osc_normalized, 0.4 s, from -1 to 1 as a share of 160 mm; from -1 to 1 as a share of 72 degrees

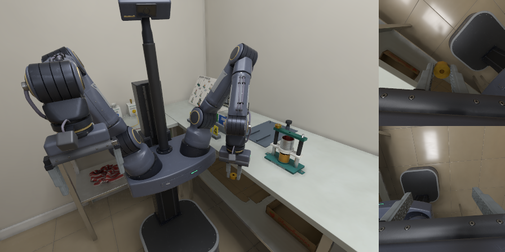R 365 -316 314, 0 0 -100, 0 -100 0, 110. L 356 142 84, 0 0 -100, -83 -56 0, 29. Base. Camera 764 -275 588, -79 44 -43, 51 86 -6

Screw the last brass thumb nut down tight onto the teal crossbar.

[-0.003, -0.005, -0.001, 0.000, 0.000, 0.000, -1.00, 0.041, 0.029, 0.022, 0.001, 0.002, 0.063, 0.58, 0.000, 0.000, 0.000]
